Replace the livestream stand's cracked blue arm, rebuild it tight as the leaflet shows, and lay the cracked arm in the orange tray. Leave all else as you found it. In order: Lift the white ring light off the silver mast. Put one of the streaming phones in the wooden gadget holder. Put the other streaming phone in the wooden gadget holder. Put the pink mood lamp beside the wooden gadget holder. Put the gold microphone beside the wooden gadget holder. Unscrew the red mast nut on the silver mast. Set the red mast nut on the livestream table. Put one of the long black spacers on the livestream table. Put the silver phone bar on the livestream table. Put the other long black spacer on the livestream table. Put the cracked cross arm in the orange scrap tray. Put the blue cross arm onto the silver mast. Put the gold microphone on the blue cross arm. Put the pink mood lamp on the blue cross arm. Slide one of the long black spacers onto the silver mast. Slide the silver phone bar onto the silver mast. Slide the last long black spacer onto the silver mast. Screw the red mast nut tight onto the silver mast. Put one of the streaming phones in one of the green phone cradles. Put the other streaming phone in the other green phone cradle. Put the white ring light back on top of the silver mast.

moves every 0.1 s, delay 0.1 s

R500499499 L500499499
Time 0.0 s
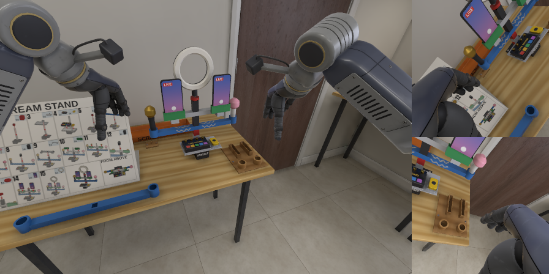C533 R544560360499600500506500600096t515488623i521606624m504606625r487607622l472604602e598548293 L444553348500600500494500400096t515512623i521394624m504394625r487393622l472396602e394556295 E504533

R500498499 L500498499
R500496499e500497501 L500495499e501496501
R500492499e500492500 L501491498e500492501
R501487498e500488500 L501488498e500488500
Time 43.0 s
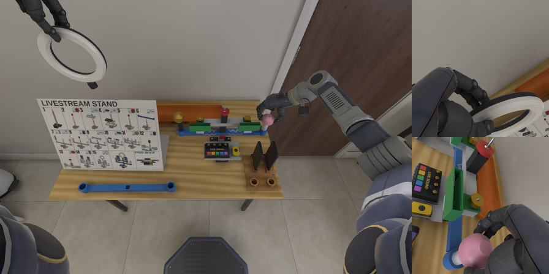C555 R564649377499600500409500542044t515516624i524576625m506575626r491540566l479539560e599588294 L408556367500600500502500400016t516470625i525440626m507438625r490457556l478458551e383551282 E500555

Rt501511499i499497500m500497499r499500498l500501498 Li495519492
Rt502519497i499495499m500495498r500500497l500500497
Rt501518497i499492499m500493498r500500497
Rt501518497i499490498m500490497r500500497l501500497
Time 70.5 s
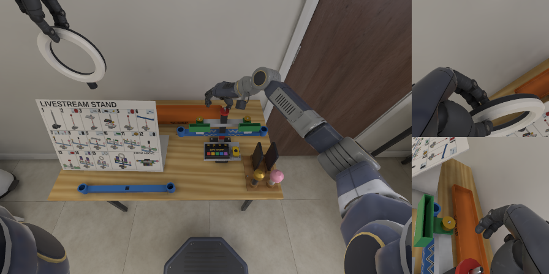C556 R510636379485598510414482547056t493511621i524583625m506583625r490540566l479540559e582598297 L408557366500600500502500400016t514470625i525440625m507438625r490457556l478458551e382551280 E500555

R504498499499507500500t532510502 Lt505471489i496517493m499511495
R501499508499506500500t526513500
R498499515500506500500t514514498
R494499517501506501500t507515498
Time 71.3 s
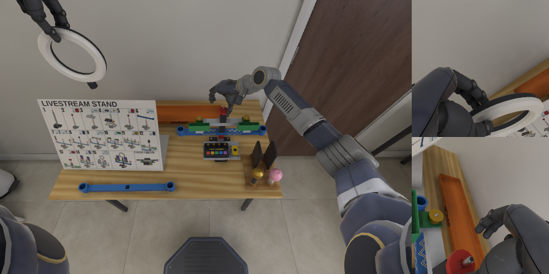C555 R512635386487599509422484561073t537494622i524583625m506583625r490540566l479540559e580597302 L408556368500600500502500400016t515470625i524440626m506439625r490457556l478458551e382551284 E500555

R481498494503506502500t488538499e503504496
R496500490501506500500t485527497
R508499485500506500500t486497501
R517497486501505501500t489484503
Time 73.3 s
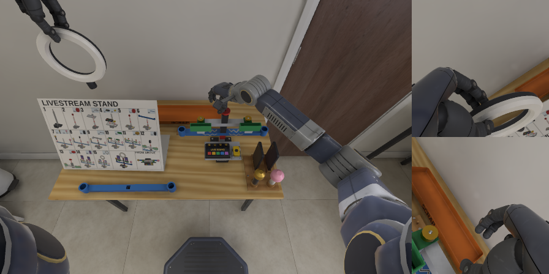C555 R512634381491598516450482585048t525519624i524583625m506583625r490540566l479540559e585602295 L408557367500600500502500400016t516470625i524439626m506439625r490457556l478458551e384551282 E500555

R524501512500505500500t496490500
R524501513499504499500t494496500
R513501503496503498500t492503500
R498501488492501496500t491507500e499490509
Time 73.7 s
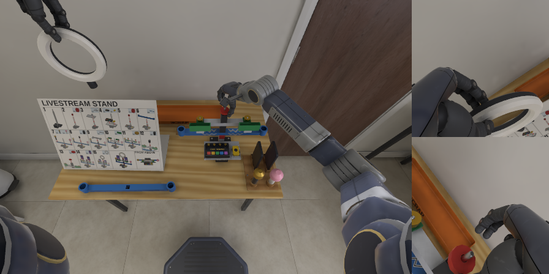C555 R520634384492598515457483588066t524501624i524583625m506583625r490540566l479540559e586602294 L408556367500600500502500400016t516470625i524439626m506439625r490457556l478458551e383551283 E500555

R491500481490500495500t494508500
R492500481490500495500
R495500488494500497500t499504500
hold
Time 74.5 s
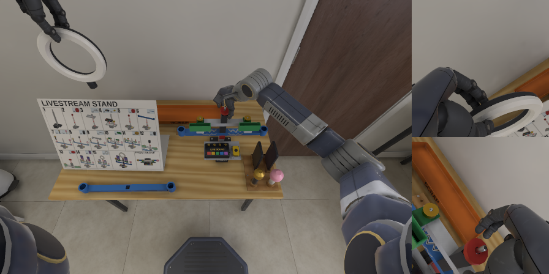C555 R518635377500600500457500590056t515511624i524583625m506583625r490540566l479540559e584598298 L408556367500600500502500400016t516470625i524439626m506439625r490457556l478458551e383551282 E500555

R496499497506500504500
R496499497507500504500
R496499497508500503500
R497499499507500503500
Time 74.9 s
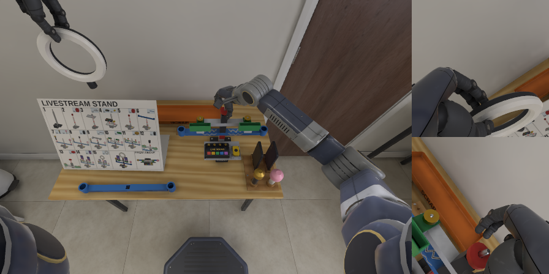C555 R516635377495599509457489590056t515511624i524583625m506583625r490540566l479540559e585602295 L408556367500600500502500400016t516470625i524439626m506439625r490457556l478458551e383551282 E500555

R504498509504500502500
R510498518
R510499519
R507500518t498506500
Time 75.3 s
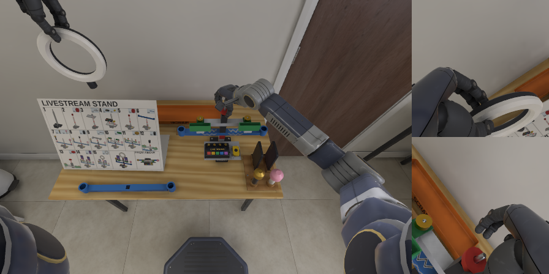C555 R516635381492598515458483589061t517506624i524583625m506583625r490540566l479540559e585603294 L408556367500600500502500400016t516470625i524439626m506439625r490457556l478458551e383551283 E500555

R500499517t498510500e495490512
R492498515t500512500
R485498509t502513500
R480498501t505511501
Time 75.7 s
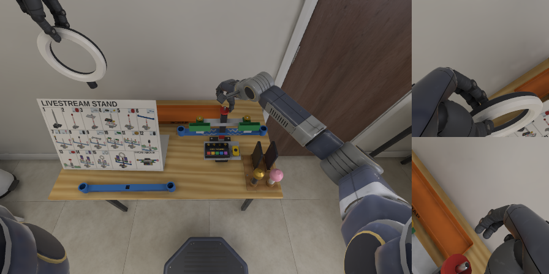C555 R517635388493599515458483589060t511507624i524583625m506583625r490540566l479540559e583599298 L408556367500600500502500400016t516470625i524439626m506439625r490457556l478458551e383551283 E500555

R481498491t507507501
R485500482t509501501
R493501479t509494501
R503502479t508488501
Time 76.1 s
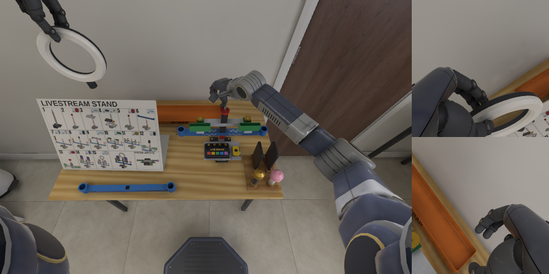C555 R511634387492598516457482589042t512525623i524583625m506583625r490540566l479540559e581599299 L408556367500600500502500400016t516470625i524439626m506439625r490457556l478458551e383551282 E500555

R512503484t504485501
R518503490t499484501
R520502498t494485500
R518501505t491489500e507495499
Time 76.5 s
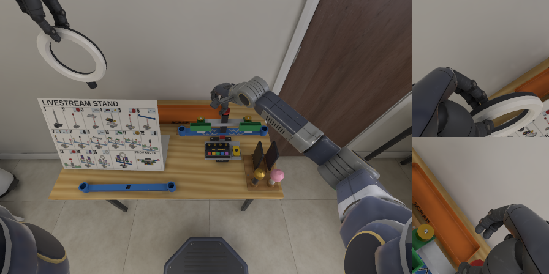C555 R513634381492598516458482589052t525515624i524583625m506583625r490540566l479540559e584603295 L408556367500600500502500400016t516470625i524439626m506439625r490457556l478458551e384551283 E500555

R515501511t490495500
R509500514t489502500
R500499515t490507500
R493498514t493510500
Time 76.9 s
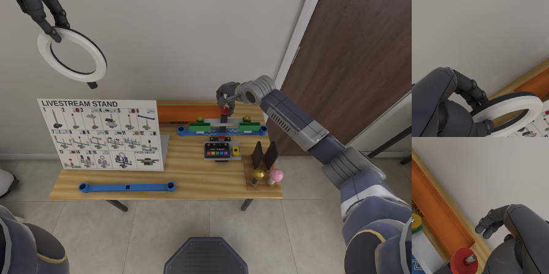C555 R518635385492598515458483589067t517500624i524583625m506583625r490540566l479540559e585601296 L408556367500600500502500400016t516470625i524439626m506439625r490457556l478458551e383551283 E500555

R486498509t498511500
R481498502t502512501
R481498492t506510501
R484499484t511507501 Lt504470488
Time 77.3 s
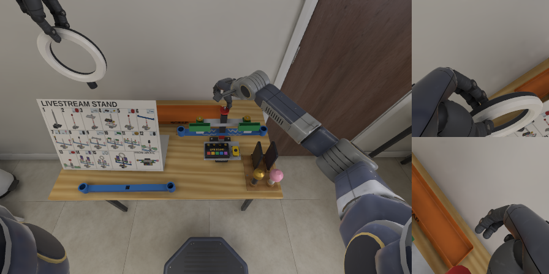C555 R514635389493598516457483589058t503509623i524583625m506583625r490540566l479540559e581599299 L408557367500600500502500400016t516470625i524439626m506439625r490457556l478458551e383551282 E500555

R492501478t513498501
R502502477t512490502
R512503483t507485502e511505490
R519503490t500484501
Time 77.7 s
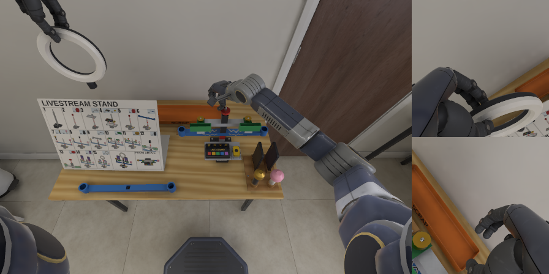C555 R510634382492598516457482589043t519524623i524583625m506583625r490540566l479540559e582601297 L408557367500600500502500400016t515470625i524439626m506439625r490457556l478458551e384551282 E500555

R525501495t496489500
R527501496499500500500t493493500
R515501495495499498500t493499500
R501501493492499496500t496503500
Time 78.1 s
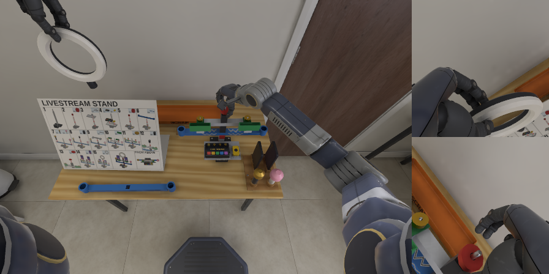C555 R519634380492598516458483589061t519507625i524583625m506583625r490540566l479540559e587603293 L408556367500600500502500400016t515470625i524439626m506439625r490457556l478458551e383551283 E500555

R494500493490500495500t498505500
R494500493490500495500
R497500496494500497500
R501500498
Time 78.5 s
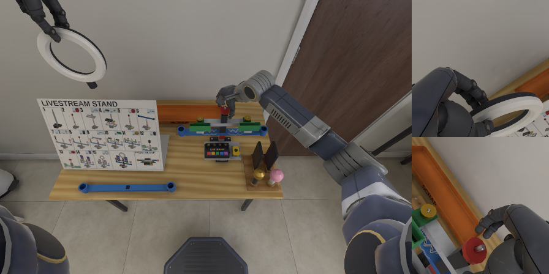C555 R518635377499600501456499590057t516510625i524583625m506583625r490540566l479540559e585598298 L408556367500600500502500400016t515470625i524439626m506439625r490457556l478458551e384551282 E500555

hold
hold
hold
hold
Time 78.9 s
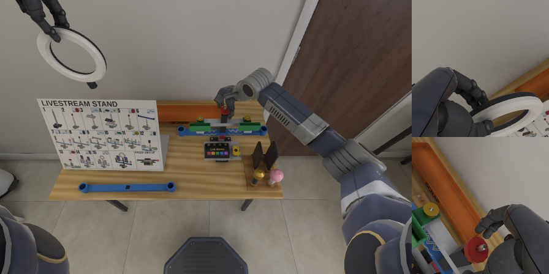C555 R518635377499600500457500590057t516511625i524583625m506583625r490540566l479540559e585598298 L408556367500600500502500400016t515470625i524439626m506439625r490457556l478458551e383551282 E500555

Rt499504500i500495500m500495500
R500499499
R500499499t500504500i500495500m500495500
Rt500504500i500495500m500495500
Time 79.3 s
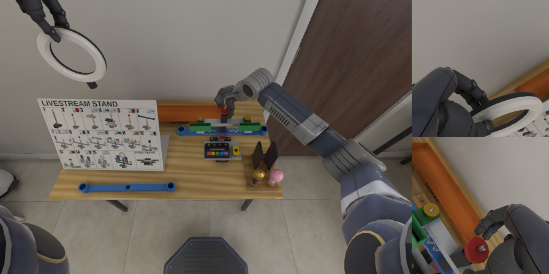C555 R518635377499600500456500590050t515513625i524579625m506579625r490540566l479540559e585598298 L408556367500600500502500400016t515470625i524439626m506439625r490457556l478458551e383551282 E500555

Rt500504500i500495500m500496500
R500499499t500504500i500495500m500496500
Rt500504500i500495500m500496500
Rt500505500i500495500m500496500
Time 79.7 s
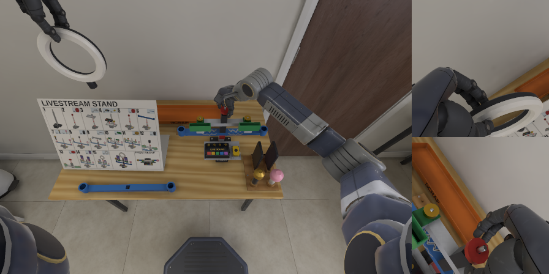C555 R518635377499600500456500590040t515518625i524573625m506574625r490540566l479540559e585598298 L408556367500600500502500400016t515470625i524439626m506439625r490457556l478458551e383551282 E500555

Rt500505500i500495500m500496500
Rt500505500i500495500m500496500
Rt500500499i500499500m500496501
Rt500503499i500498499m500499500
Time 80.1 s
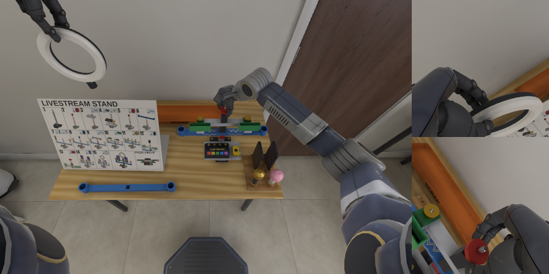C555 R518635377499600500456500590032t515521625i524568626m506569625r490540566l479540559e584598299 L408556367500600500502500400016t515470625i524439626m506439625r490457556l478458551e383551282 E500555

Rt501509498i499496499m500498499r500500499l500500499
Rt501514498i499494499m500497498r500500497l500500497
Rt501515497i499493498m500495498
Ri499492498r500500497l501500497
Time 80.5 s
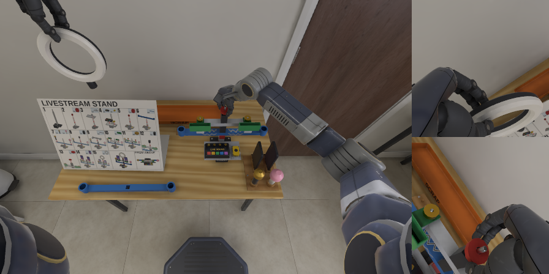C555 R518635377499600500456500590030t515523624i524568626m506568625r490540564l479540557e584598298 L408556367500600500502500400016t515470625i524439626m506439625r490457556l478458551e383551282 E500555

R501499498500497500500m500494498r500500497l501501498
R501500498500482500500l501501498
R501500499500465500500r500500497l500500498e505487506
R501499499500457500500
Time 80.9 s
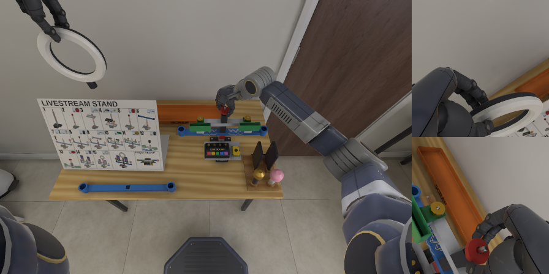C555 R518635377500600500440500580029t514523624i524568625m506568625r490540561l479541555e585597298 L408556367500600500502500400016t515470625i524439626m506439625r490457556l478458551e383551282 E500555

R502499499500456500500r500501497l500500498
R501496499500461500500e485485517
R501487499501478501500e492485513
R501477498r500501498l500501499
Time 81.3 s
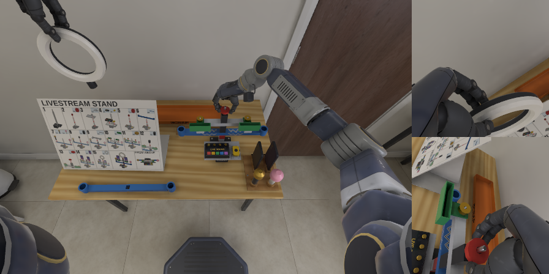C555 R518634377500600500406500533029t515523624i524568625m506568625r490541558l479540552e583590304 L408556367500600500502500400016t515470625i524439626m506439625r490457556l478458551e383551282 E500555

R501469496500500500500
R498470490500503499500
R489484475500509500500r499501499l500501499
R482500461500514500500
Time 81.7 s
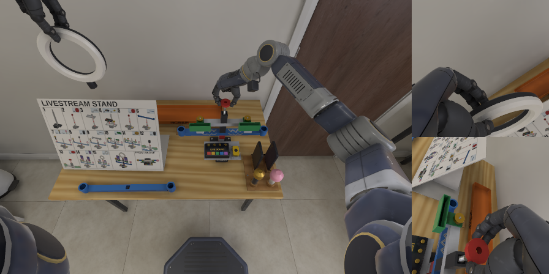C555 R516622374500600501406500535029t515523624i524568625m506568625r490542556l478541551e584586305 L408556367500600500502500400016t515470625i524439626m506439625r490457556l478458551e383551282 E500555

R479510454500517500500e515517481
R478514452499518500500e510517483
R477516452499518501500e503519485
R477519455500518501500
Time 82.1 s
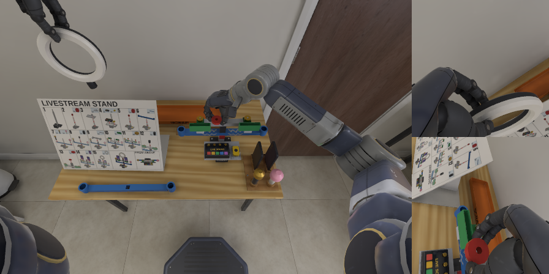C555 R507627354500600500418500558029t515523624i524568625m506568625r490543556l478542551e590593298 L408556367500600500502500400016t515470625i524439626m506439625r490457556l478458551e383551283 E500555

R476524463500518500500
R476530474500518500500
R477538486500518500500
R479545497500518500500
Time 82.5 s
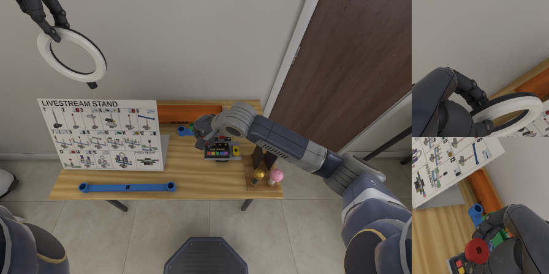C555 R496639341499600500437499578029t515523624i524568625m506568625r490543556l478542551e586604293 L408556367500600500502500400016t515470625i524439626m506439625r490457556l478458551e383551283 E500555

R480548506500516500500e472519496
R481549511500515500500e472514499
R482549513501515500500e470512500
R483548514501514500500e468510501
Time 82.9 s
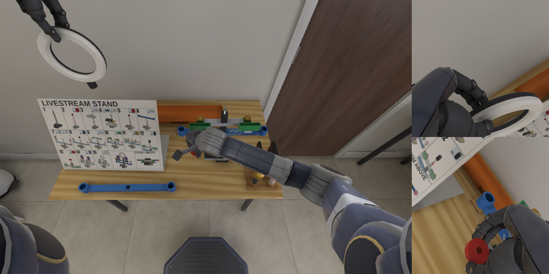C555 R487661343500600499458501591029t515523624i524568625m506568625r490543556l478542551e574613290 L408557367500600500502500400016t515470625i524439626m506439625r490457556l478458551e383551283 E500555

R483548514501514500500e465506503
R484547513501514501500e464503504
R488543510501511501500e468501503 Lt506470489
R493538507501507500500e474500501
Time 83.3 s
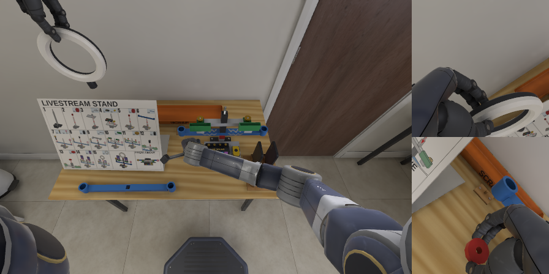C555 R479682349500600499477501597029t515523624i524568625m506568625r490543556l478542551e559616291 L408556367500600500502500400016t515470625i524439626m506439625r490457556l478458551e384551283 E500555

R497531504e481500500
R500524502e487501499
R502518501e491500499
R502512499
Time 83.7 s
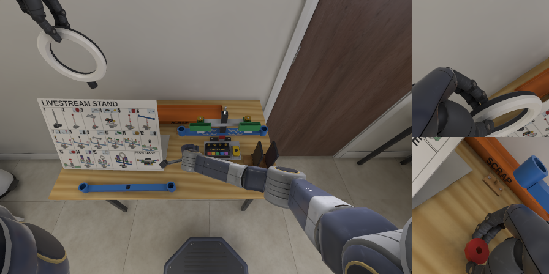C555 R478695350500600500481500598029t515523624i524568625m506568625r490543556l478542551e550616291 L408556367500600500502500400016t516470625i524439626m506439625r490457556l478458551e384551283 E500555

R501505499
R501501499
Rt502513497r500501500
hold
Rt502509499i499495499m500496499
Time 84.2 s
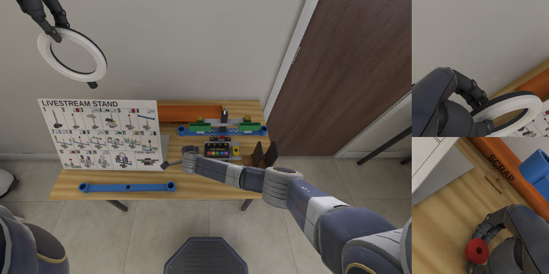C555 R478697351500600500481500598029t515523624i524567625m506568625r490543556l478542551e549616291 L408557367500600500502500400016t516470625i524439626m506439625r490457556l478458551e383551283 E500555

Rt500502500i500499500m500499500r500499500
R501500499500501500500t500499500i500501500m500501500 Lt504470488i497517493m499510496
Rt500498500i500503500m500503500
R501496499t500497500i500504500m500504500
R501487499t500495500i500507500m500506500r500500501l500500501
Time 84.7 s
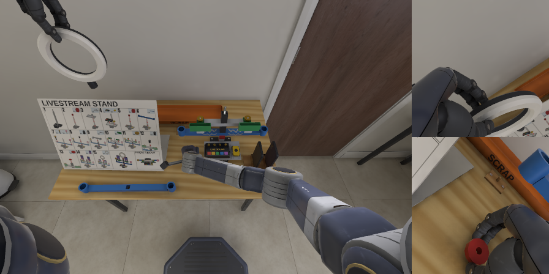C555 R478697351500600500482500598032t514521624i524569625m506570625r490542556l478542551e548616291 L408557367500600500502500400016t516470625i524439626m506439625r490457556l478458551e384551283 E500555

R502475498t500492500i500510500m500509500r500499504l500498503
R502463497r500499503l501497504
R502455495r500499506l501499503e515495505
R501450494t501499500l501498503e514493507
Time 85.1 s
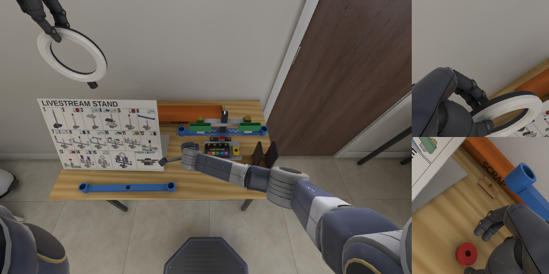C555 R478687350500600500482500598049t514514624i524579626m506579625r490541559l478540554e553616291 L408557367500600500502500400016t516470625i524439626m506439625r490457556l478458551e384551283 E500555

R501448493r500500504l501498503e511493507
R502447493r500500502l501499503e508492509
R502447492r500500502e506490510
R502447492r500500502e503488512
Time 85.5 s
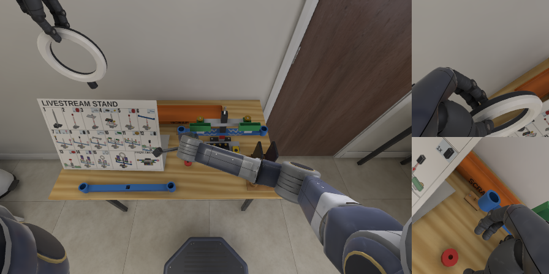C555 R478665348500600501482499598052t515513624i524580625m506580625r490541564l479538557e558614294 L408557367500600500502500400016t516470625i524439626m506439625r490457556l478458551e384551283 E500555

R502447492l500500501e500486514
R502447493e498485515
R501447493l500501501e495483516
R501447492e493481517
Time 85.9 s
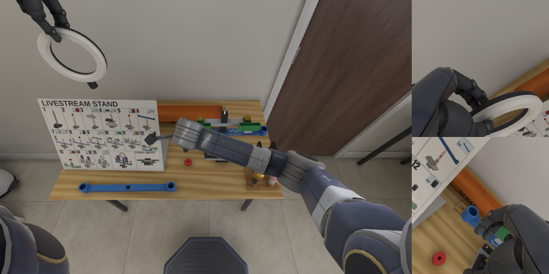C555 R479642345500600501482499598052t515513624i524580625m506580625r490541566l479538559e559609299 L408557367500600500502500400016t516470625i524439626m506439625r490457556l478458551e383551283 E500555

R501447492e492479518
R501447492e490477518
R503447494500501500500e490476517
R508448497e493475515
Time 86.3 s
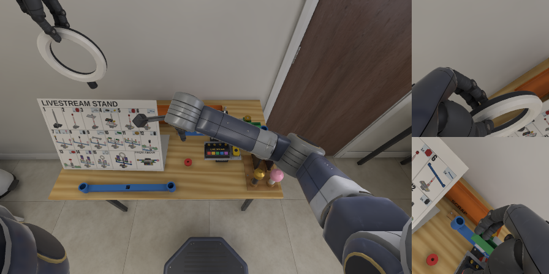C555 R479619341500600500482500598052t515513624i524580625m506580625r490541566l479539559e556600306 L408556367500600500502500400016t516470625i524439626m506439625r490457556l478458551e384551283 E500555

R516453502500502500500e499476513 Lt503471489
R527463510500503500500
R537474519499504500500
R543486525499505500500
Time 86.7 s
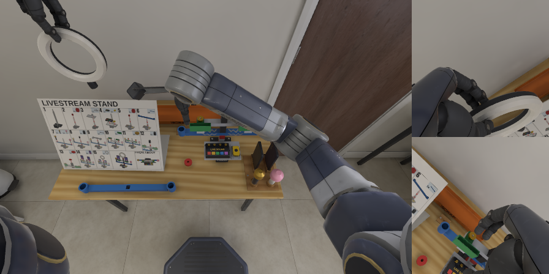C555 R486599343500600501485499599052t515513624i524580625m506580625r490541566l479539559e556590312 L408557367500600500502500400016t515470625i524439626m506438625r490457556l478458551e384551283 E500555

R545496527500506500500
R544503528500506500500e529503493
R541508528500505500500e527504491
R536518527501504500500e522510488
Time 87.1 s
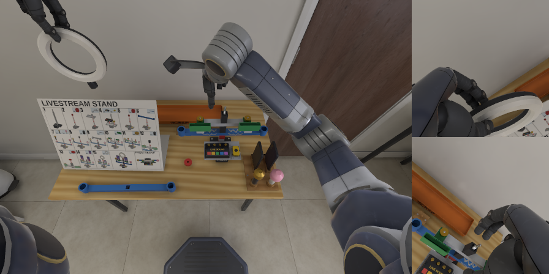C555 R504596355499600500493500600052t515513624i524580625m506580625r490541566l479539559e568590310 L408556367500600500502500400016t515470625i524439626m506438625r490457556l478458551e383551283 E500555

R529529526501504500500e517515486
R519538523
R510544519
R505547516
